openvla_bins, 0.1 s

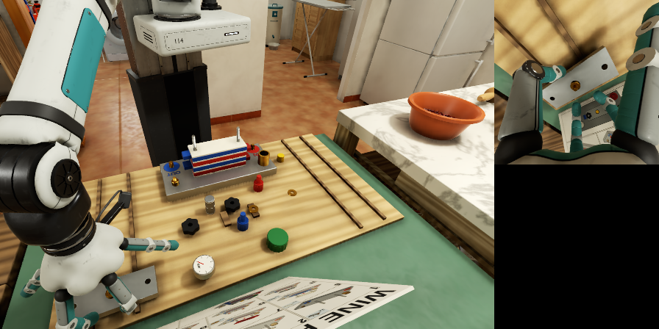R -228 208 416, -3 77 63, 38 59 -71, 64, tips 0 -41 147, 113 -37 129, 23 32 146, -24 32 146, -113 -37 129. Base. Camera 481, 3 -78 -63

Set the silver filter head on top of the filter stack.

128 131 130 128 128 128 104 128 128 128 128 128 128 128 128 128 128 128 128 128 128 128 128 128 128
